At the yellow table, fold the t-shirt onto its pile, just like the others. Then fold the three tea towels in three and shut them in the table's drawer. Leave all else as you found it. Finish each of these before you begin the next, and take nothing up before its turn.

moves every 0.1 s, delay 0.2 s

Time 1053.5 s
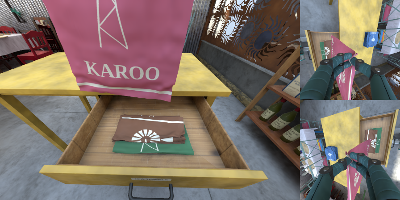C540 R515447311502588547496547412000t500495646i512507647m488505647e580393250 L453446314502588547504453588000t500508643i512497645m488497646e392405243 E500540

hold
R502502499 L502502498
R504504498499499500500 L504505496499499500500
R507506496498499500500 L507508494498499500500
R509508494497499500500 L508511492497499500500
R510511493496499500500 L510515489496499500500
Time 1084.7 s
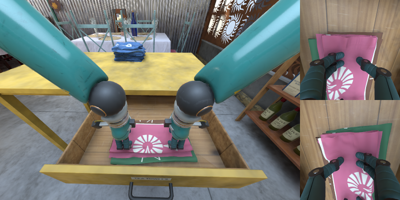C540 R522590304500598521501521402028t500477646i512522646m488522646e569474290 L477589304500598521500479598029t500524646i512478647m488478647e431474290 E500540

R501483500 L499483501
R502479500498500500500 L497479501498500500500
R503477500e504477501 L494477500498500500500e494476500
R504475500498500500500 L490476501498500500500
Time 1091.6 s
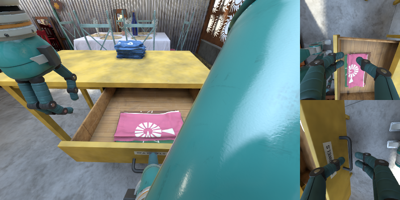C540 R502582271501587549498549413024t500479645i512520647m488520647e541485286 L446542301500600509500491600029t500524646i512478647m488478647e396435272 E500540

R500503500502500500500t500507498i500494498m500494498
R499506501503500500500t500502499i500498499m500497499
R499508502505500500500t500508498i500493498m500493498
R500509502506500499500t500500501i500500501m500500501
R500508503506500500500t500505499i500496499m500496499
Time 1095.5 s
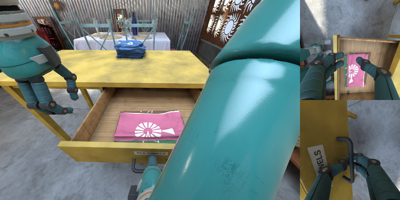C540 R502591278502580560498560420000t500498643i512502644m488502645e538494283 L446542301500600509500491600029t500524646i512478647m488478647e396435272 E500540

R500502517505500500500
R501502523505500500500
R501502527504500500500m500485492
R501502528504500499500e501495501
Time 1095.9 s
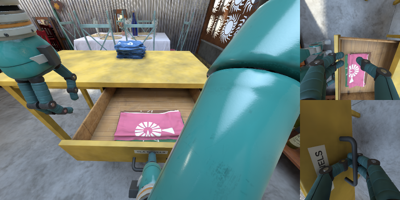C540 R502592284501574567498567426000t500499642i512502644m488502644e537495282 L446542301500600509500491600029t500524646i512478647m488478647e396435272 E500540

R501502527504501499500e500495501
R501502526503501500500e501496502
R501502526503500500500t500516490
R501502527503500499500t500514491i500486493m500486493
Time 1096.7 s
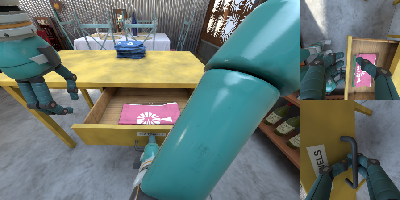C540 R502592300501566576499576434000t500500642i512503645m488503645e538495282 L446542301500600509500491600029t500524646i512478647m488478647e396435272 E500540

R502501528505501500500t500497502i500499500m500499500
R502501528505500499500i500498499e498500500
R502501528505500499500m500497499e498500499
R502500528505501500500e500501499
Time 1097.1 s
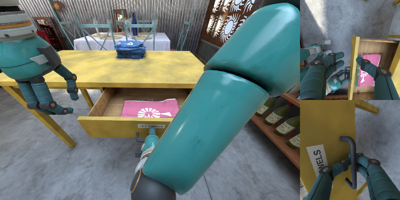C540 R502592307502561579499579439000t500500642i512505646m488505646e538495282 L446542301500600509500491600029t500524646i512478647m488478647e396435272 E500540

R502500528506501500500e501502499
R502500528506500500500e500503499
R502500528505500500500
R502499528505501500500
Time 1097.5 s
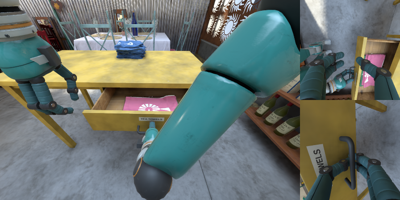C540 R502593316502556583499583444000t500500642i512505646m488505646e537496282 L446542301500600509500491600029t500524646i512478647m488478647e396435272 E500540

R502499528505501499500
R502499528505500499500
R503499528506500500500
R503498528506501500500
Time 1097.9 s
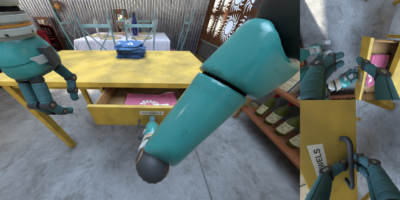C540 R502593325502551586499586449000t500500642i512505646m488505646e537498281 L446542301500600509500491600029t500524646i512478647m488478647e396435272 E500540

R503498528505501500500
R503498529505500500500t500498501
R503498529506500500500t500499501i500496499m500496499e495504497
R503497528506501499500i500495498m500495498e493504496
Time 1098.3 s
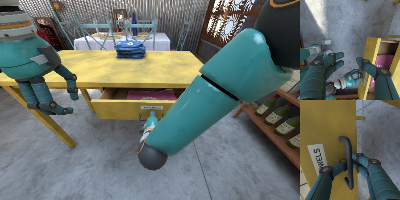C540 R503593332502547588499588453000t500499642i512505646m488505646e538500280 L446542301500600509500491600029t500524646i512478647m488478647e396435272 E500540

R503497528505501499500t500501500e496505496
R503497529504501500500t500501499i500494498m500494498e497505496
R503497529504501500500t500502499i500493498m500493498e497506495
R503496528505500500500t500503498i500492497m500492497e498508494
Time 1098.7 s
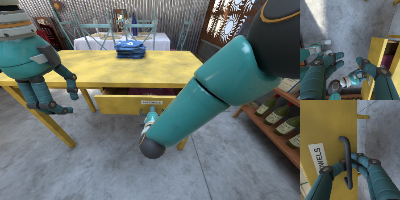C540 R503593341502542591499591458000t500499642i512505646m488505646e535502278 L446542301500600509500491600029t500524646i512478647m488478647e396435272 E500540

R503496526505500500500t500504498e498508494
R503496524i500491496m500491496
R503496522504501499500t500506497
R503495520i500490496m500490496
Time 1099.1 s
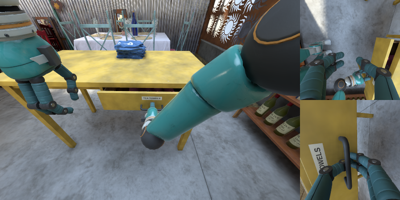C540 R503593347502539592499592461000t500499642i512505646m488505646e534505276 L446542301500600509500491600029t500524646i512478647m488478647e396435272 E500540

R504495518t500507496m500489496
R504495516503500500500t500508495i500489495m500489495
Rt500509495m500488495
Ri500488495
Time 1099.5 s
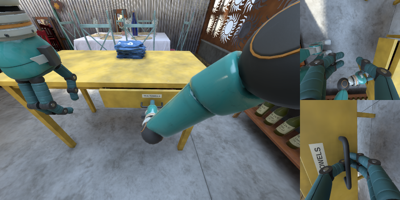C540 R503593351502538593499593462000t500499642i512504645m488505646e534507274 L446542301500600509500491600029t500524646i512478647m488478647e396435272 E500540

R503495510t500510494m500487494
Ri500487494m500486494
Rt500511494i500486494
Rt500512493i500486493m500485493
R503495511t500513492i500485493
R503495513m500484493
R503495516t500514491i500484492m500484492
R503495518m500483492
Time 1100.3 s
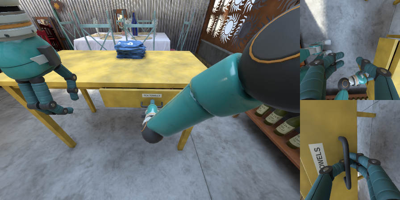C540 R503593352502538593499593462000t500500642i512504645m488504645e534508274 L446542301500600509500491600029t500524646i512478647m488478647e396435272 E500540

R503496519t500515491i500483492
R503496519t500515490m500482491
R503496519
R502497518
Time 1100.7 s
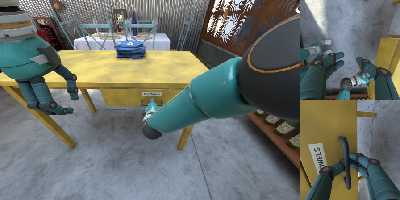C540 R503593356502538593499593462000t500500642i512503645m488504645e533510272 L446542301500600509500491600029t500524646i512478647m488478647e396435272 E500540

R502497518
R502497516t500516490
R502497514m500484492
R503496511
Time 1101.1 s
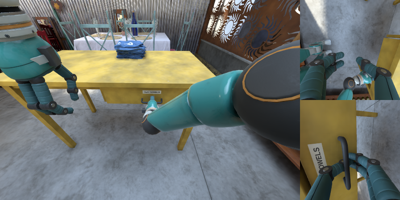C540 R503593360502538593499593462000t500499642i512502645m488503645e531516267 L446542301500600509500491600029t500524646i512478647m488478647e396435272 E500540

hold
hold
R502496506
R502496506501499500500e503497505
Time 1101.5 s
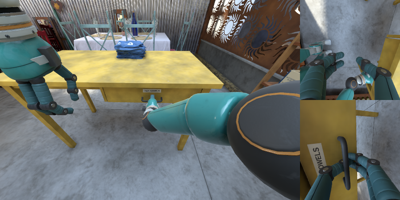C540 R503593362502538593499593462000t500499642i512502644m488502645e530519263 L446542301500600509500491600029t500524646i512478647m488478647e396435272 E500540

R502496507500498500500e506489514
R502496507500497500500e507487515
R501496508499497500500e506491511
R501496509499497500500e505493509
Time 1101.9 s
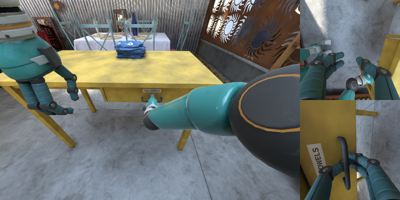C540 R503594362500540592500592460000t500500642i512502644m488501645e531515267 L446542301500600509500491600029t500524646i512478647m488478647e396435272 E500540

R501496509499496500500e504494507
R501496509499496500500e504494506
R500496509499497500500i500486493e503496503
hold
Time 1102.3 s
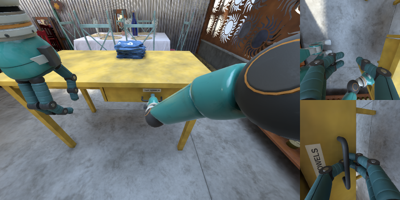C540 R503594363497544590501590456000t500500642i512501644m488501644e533512271 L446542301500600509500491600029t500524646i512478647m488478647e396435272 E500540

R500496508501498500500
hold
hold
hold
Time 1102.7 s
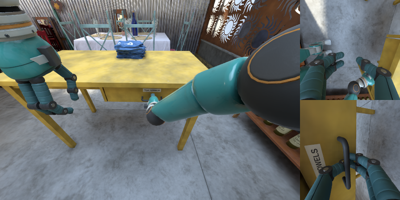C540 R503594363496545589502589455000t500500642i512501643m488501645e534511272 L446542301500600509500491600029t500524646i512478647m488478647e396435272 E500540

R500496509
R500496510
R500496511
R500496512
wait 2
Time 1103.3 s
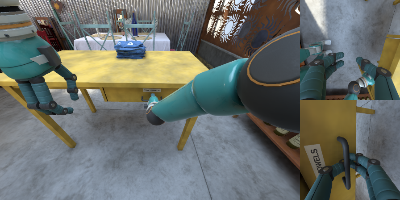C539 R503594364496545589501589455000t500500641i512501643m488500644e533512271 L446542301500600509500491600029t500524646i512478647m488478647e396435273 E500540

R500495510
R500495508
R500495506
R500495503503499500500
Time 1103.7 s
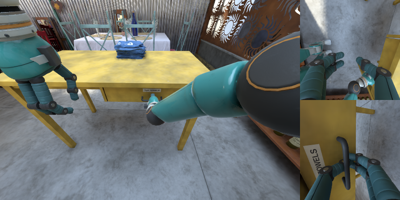C540 R503594364496545589502589455000t500500641i512501643m488501644e534511272 L446542301500600509500491600029t500524646i512478647m488478647e396435272 E500540

R499495501
R499496499
R500497497
R500499496501500500500
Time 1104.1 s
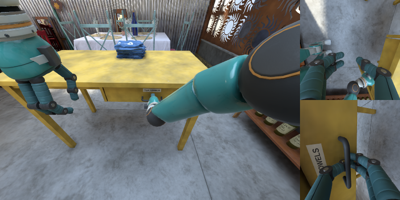C540 R503592363496543590502590457000t500500641i512502644m488501644e534509273 L446542301500600509500491600029t500524646i512478647m488478647e396435272 E500540

hold
hold
Ri500486493
hold
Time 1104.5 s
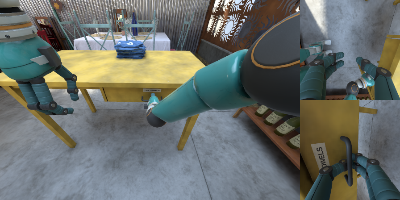C540 R503592362496542591502591458000t500500642i512500644m488501644e535508274 L446542301500600509500491600029t500524646i512478647m488478647e396435272 E500540

Ri500487493
Rt500507495i500495496m500494496
R499500497t500490501i500510500m500509500
Rt500480503i500516502m500515502
Rt500477504i500518503m500517502
Ri500515502m500515502
Rt500490502
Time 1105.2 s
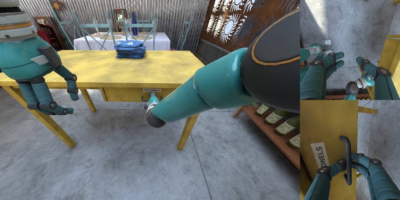C540 R503592361496542591502591458006t500487643i512511645m488510645e535508274 L446542301500600509500491600029t500524646i512478647m488478647e396435272 E500540

Rt500492502i500504500
Rt500492502i500501500
Rt500491503
Rt500491503
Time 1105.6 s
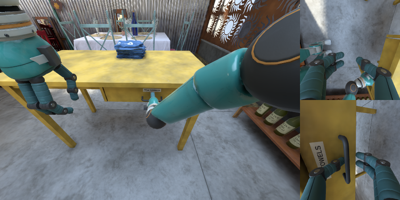C540 R503593361496543590502590457025t500480644i512522646m488522647e535508274 L446542301500600509500491600029t500524646i512478647m488478647e396435272 E500540

Rt500490503
Rt500489503
hold
Rt500488503
hold
R501496503t500487503
R501494500
R501492497t500488503
R501491493
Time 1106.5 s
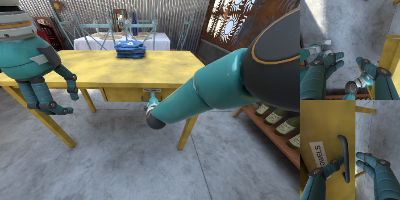C540 R503592360496543590502590457028t500477645i512522646m488522647e535506275 L446542301500600509500491600029t500524646i512478647m488478647e396435272 E500540

R501492489t500495501
R500493486500501500500t500503499
R501493486499501500500t500508498
R501493487t500508498
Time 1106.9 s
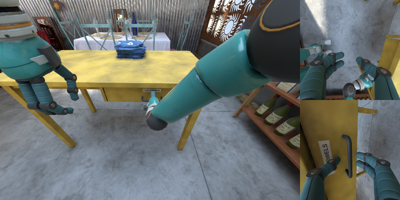C540 R503589355496542591502591458037t500468647i512522646m488522647e536500279 L446542301500600509500491600029t500524646i512478647m488478647e396435272 E500540

R500494486499501500500t500506499
R500494486499501499500
R501494487499501499500
R501494488499501500500
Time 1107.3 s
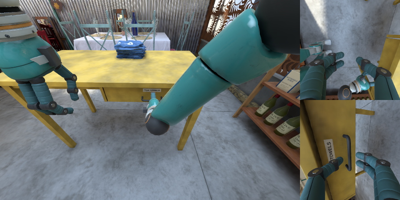C540 R503586350497544590501590457029t500476646i512522646m488522647e537494282 L446542301500600509500491600029t500524646i512478647m488478647e396435272 E500540

R501496490
R501497493499500500500
hold
hold
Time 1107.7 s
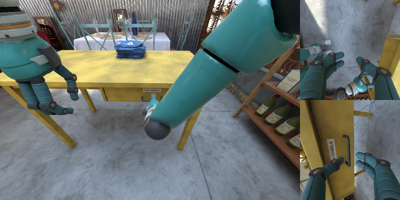C540 R504584344498545589501589455028t500477646i512522646m488522647e537491283 L446542301500600509500491600029t500524646i512478647m488478647e396435272 E500540

hold
hold
R501499496499500500500t500496500i500504500m500504500 Lt500504500i500496500m500496500
R502497491498500500500t500487500i500512500m500512500 L501500500501500500500t500512500i500488500m500487500
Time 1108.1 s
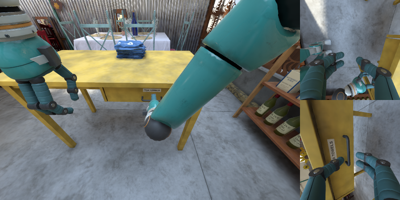C540 R504584344498545589501589455028t500477646i512522646m488522647e538491284 L446542301500600509500491600029t500524646i512478647m488478647e396435272 E500540

R504494487497500500500t500480500i500520500m500520500e511491506 L502499499t500520500i500480500m500480500
R505492484496501500500t500475500i500525500m500525500e516489507 L502499499502500500500t500524500i500475500m500475500
R507489479494501500500t500480500i500521500m500520500 L503499499503500500500t500519500i500480500m500480500
R508487475493500500500 L503500498503500500500
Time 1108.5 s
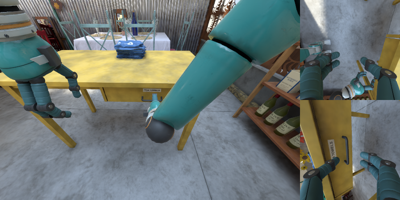C540 R506582338499550586501586450074t500454646i512545647m488545647e542487286 L447542301500599511500489599074t500546646i512455647m488455647e396435272 E500540

R510485474493500500500 L503500498503500500500t500505499
R511485475492501500500e522483507 L502500498503500500500
R512484476492501500500e525483506 L502499498502500500500
R513484476491500500500e520478505 L503499499502500500500
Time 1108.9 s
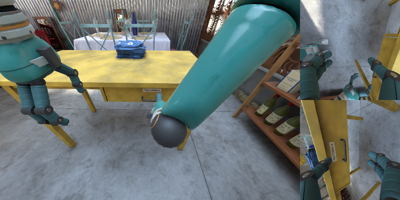C540 R511575326500560580500580440090t500446646i512553647m488552647e549478289 L448542300500599516500484599090t500554645i512448647m488447647e396434272 E500540

R513482478490500500500 L503499500502500500500
R514482478490500500500 L502500499502500500500
R515482479490500500500e527479501 L501500498502500500500
R516482481490500500500e530481500 L502500499502500500500
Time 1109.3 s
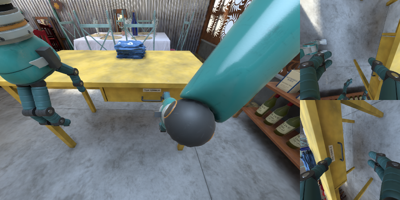C540 R516568316499571570500570429090t500446646i512553647m488552647e557468291 L449541300500598519500481598090t500554645i512448647m488447647e396434272 E500540

R517481482490500500500 L502500499502500500500
R517480482490500499500 L502500499502500500500
R517479484490500499500 L502499499502500500500
R518479485489500500500 L502499499502500500500
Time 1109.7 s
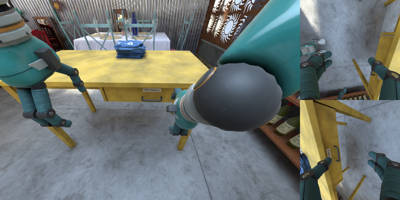C540 R524560307500581559500559419090t500446646i512553647m488552647e569458290 L450541299500598522500478598090t500554645i512448647m488447647e396435273 E500540

R519479487489500500500e522465490 L502499499503500500500
R520479489489500500500 L503499499503500500500
R521478491489500500500e530472484 L503500498504500500500
R521479492490500500500e532477482 L504500498504500500500
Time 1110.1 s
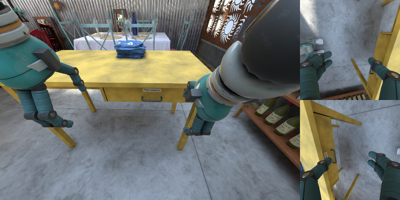C540 R531552302500588547500547412090t500446646i512553647m488552647e579444286 L451541299500597525500475597090t500554645i512448647m488447647e396435273 E500540

R519482494492500500500e524479484 L504499498503500500500
R516484497493500499500e520483485 L503499498502500500500
R512489498494500499500e518492489 L502501499502500500500
R508491500497500500500e514494491
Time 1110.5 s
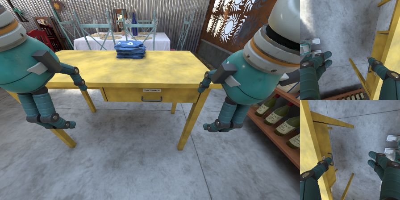C540 R540543299500594533500533406090t500446646i512553647m488552647e591435279 L452541298500595530500470595090t500554645i512447647m488447647e397436274 E500540

R504497499498500500500e507499496 L500501499
hold
hold
hold
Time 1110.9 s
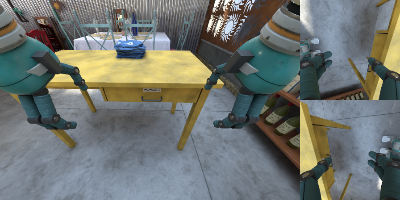C540 R541542298500595531500531405090t500446646i512553647m488552647e595434276 L453541298500595531500469595090t500554645i512447647m488447647e397436274 E500540

hold
hold
hold
hold
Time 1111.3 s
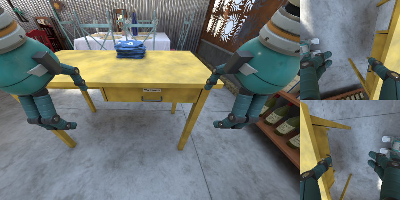C540 R541542298500595531500531405090t500446646i512553647m488552647e594434277 L453541298500595531500469595090t500554645i512447647m488447647e397436274 E500540

hold
hold
hold
hold
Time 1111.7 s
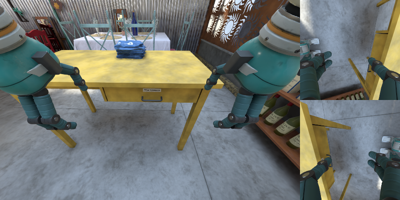C540 R541542298500595531500531405090t500446646i512553647m488552647e594434277 L453541298500595531500469595090t500554645i512447647m488447647e397436274 E500540

done
